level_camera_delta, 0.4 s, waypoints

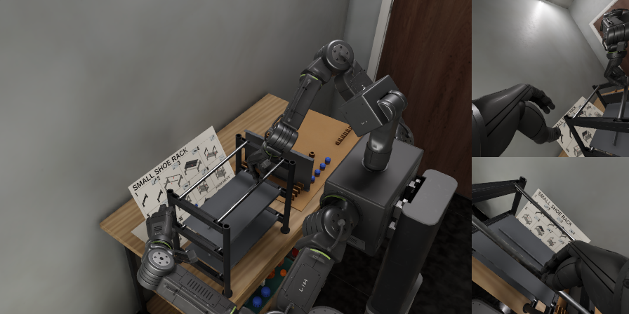R 74 1059 1078, 13 98 -11, -77 18 61, 0, tips 13 34 104, 20 42 105, 5 41 103, -8 34 53, -18 34 48. L -161 966 821, 12 73 67, 21 64 -74, 31, tips 8 -18 104, 18 -61 105, 4 -62 105, -8 -34 56, -18 -33 50. Base. Camera 1407, 0 67 74, 100 0 0

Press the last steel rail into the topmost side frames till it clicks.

R535498533494500505521t499489500i500514500m500515502r500500502l500500501 L502499500500500500499t500500500i500499500m500500500r500500499l500500500 B500500500
